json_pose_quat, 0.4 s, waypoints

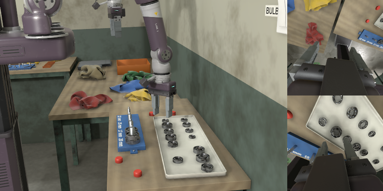R 446 -147 68, -1 0 -100, 58 -81 0, 50. L 361 249 333, 0 0 -100, 0 -100 0, 94. Base. Camera 82 -1241 473, 25 93 -28, 96 -27 -4
{"right": {"position": [0.446, -0.147, 0.068], "rotation": [0.000, 0.952, 0.307, -0.005], "gripper": 0.050}, "left": {"position": [0.361, 0.249, 0.333], "rotation": [0.002, -1.000, 0.000, -0.002], "gripper": 0.094}, "base": [0.000, 0.000, 0.000]}

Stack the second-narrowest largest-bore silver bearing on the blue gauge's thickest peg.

{"right": {"position": [0.466, -0.143, 0.053], "rotation": [0.001, 0.952, 0.307, -0.001]}, "left": {"position": [0.361, 0.250, 0.333]}}
